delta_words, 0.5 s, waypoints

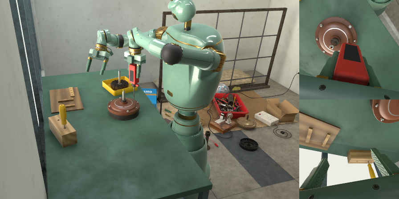R -293 624 1489, -23 84 -48, 89 -2 -45, 89. L -61 595 1394, -2 100 -1, 81 1 -59, 42. Base. Camera 842, 2 47 88, 100 -4 0

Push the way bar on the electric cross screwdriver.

R left 89 down 4 away 74 tipaway 10 tipright 5 L right 20 down 6 away 37 cw 3 close 10 B500500500
